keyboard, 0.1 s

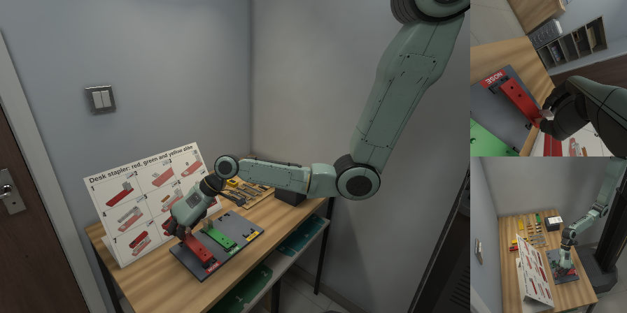R -172 523 600, -30 88 35, -71 4 -71, 19, tips 19 37 148, 30 75 150, 8 75 149, -13 52 68. Base. Camera 1383, -1 41 91, 100 2 0

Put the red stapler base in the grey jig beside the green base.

> f4 x14
